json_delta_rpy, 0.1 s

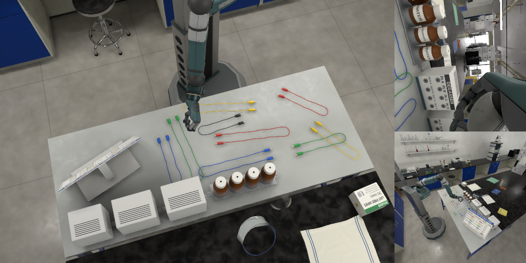R 445 -520 232, -3 -67 -75, 94 -27 20, 0, tips 18 40 107, 19 52 108, 6 44 74. Base. Camera 1105 -954 1943, -33 25 -91, 65 76 -3

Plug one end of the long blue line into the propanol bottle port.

{"arm": {"position": {"x": 0.3, "y": 0.1, "z": -8.1}}}
